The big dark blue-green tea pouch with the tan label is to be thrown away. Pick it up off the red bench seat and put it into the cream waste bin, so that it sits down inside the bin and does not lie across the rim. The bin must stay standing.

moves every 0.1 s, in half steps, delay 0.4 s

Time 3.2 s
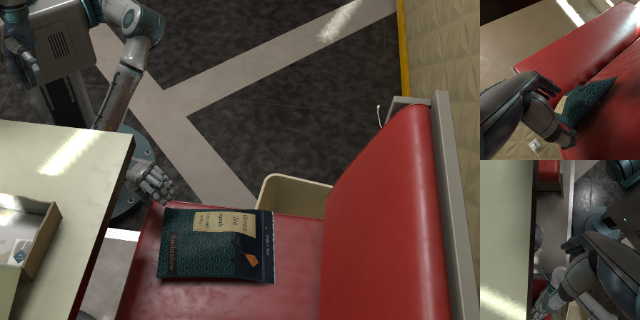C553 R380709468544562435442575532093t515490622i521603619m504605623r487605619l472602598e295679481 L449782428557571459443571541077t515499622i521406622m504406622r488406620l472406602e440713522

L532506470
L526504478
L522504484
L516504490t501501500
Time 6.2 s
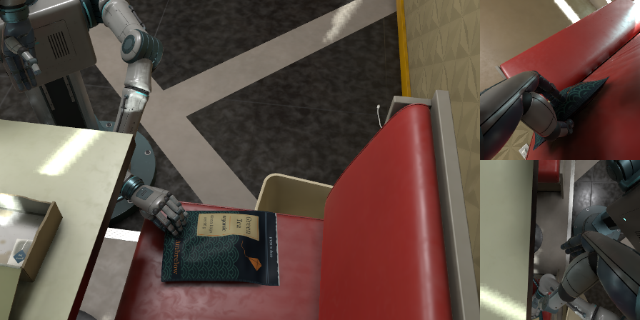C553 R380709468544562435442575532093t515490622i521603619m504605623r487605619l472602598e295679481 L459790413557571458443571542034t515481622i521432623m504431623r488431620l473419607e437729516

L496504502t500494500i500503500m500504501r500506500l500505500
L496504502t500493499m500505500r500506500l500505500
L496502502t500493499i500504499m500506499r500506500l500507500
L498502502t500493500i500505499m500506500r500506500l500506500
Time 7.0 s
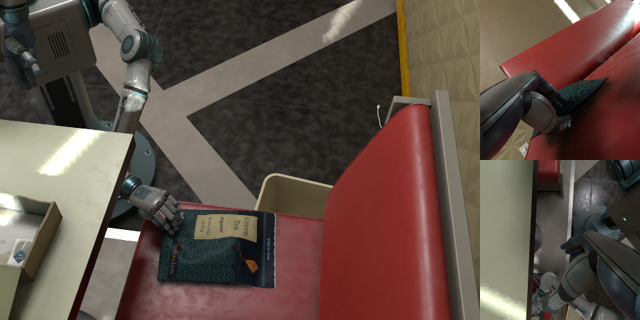C553 R380709468544562435442575532093t515490622i521603619m504605623r487605619l472602598e295679481 L457791414557571458443571542016t515471622i521439623m504442623r488446620l473431608e437729516

Lt500493499i500505499l500504500
Lt500493500i500505499l500504500
Lt500493499l500504500
Lt500498499i500505499l500505499
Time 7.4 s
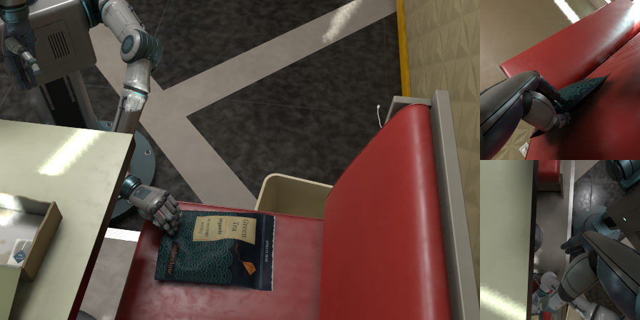C553 R380709468544562435442575532093t515490622i521603619m504605623r487605619l472602598e295679481 L457791415557571458443571542008t515467623i521440622m504448623r488452619l473437608e437729516

Li500505499l500505499
Li500505499
Li499506498m500502499l500501500
Lt501487496m500504498l500504499
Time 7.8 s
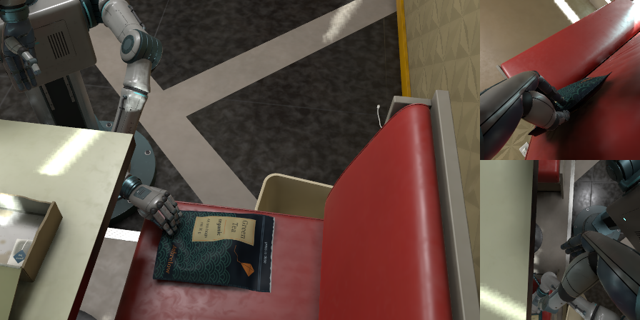C553 R380709468544562435442575532093t515490622i521603619m504605623r487605619l472602598e295679481 L457791415557571458443571542001t515463623i522444621m504450624r488452619l473442608e437729516

Lt502475489i498511496m501508496
L500492502t504465482i498516493m501511494
L500474506t505466481e510486506
L502452512i499516493
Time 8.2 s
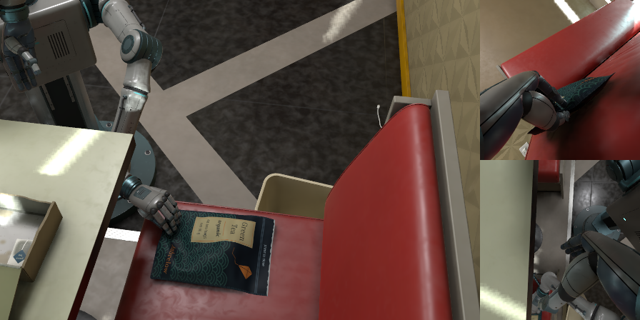C553 R380709468544562435442575532093t515490622i521603619m504605623r487605619l472602598e295679481 L457791415557571458443571542000t515465623i522447621m504451624r488452619l473447607e437729516

L504436524t504465481i497517492
L504430536
L506438546
L508452546
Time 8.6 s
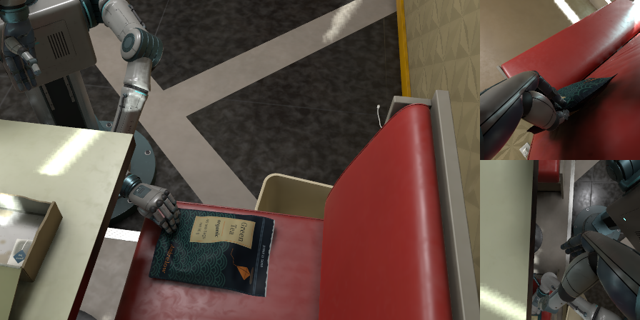C553 R380709468544562435442575532093t515490622i521603619m504605623r487605619l472602598e295679481 L457789415557571458443571542000t516462622i522448620m505451624r488452619l473450606e438727517

L508466538
L504480526
L502492512
hold
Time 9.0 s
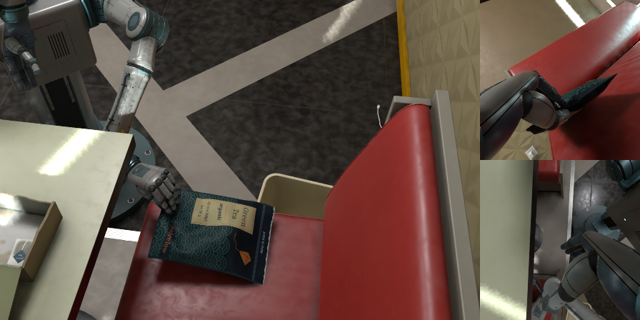C553 R380709468544562435442575532093t515490622i521603619m504605623r487605619l472602598e295679481 L458775422557571458443571542000t516461622i522447620m505451624r488452619l473450606e443714524

hold
hold
hold
hold
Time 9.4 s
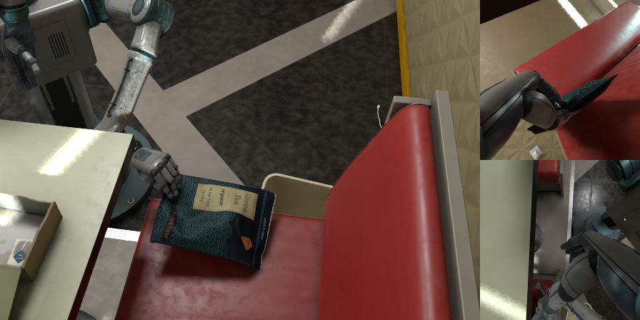C553 R380709468544562435442575532093t515490622i521603619m504605623r487605619l472602598e295679481 L459770428557571458443571542000t516461622i522447621m505451624r488452619l473450606e445709529

L498492516494492496500
L498484534488484490500e486486496
L504476552482476488500
L515474566478470490500
L537476580474464494500
R502500502500502502500 L559482587472460498500
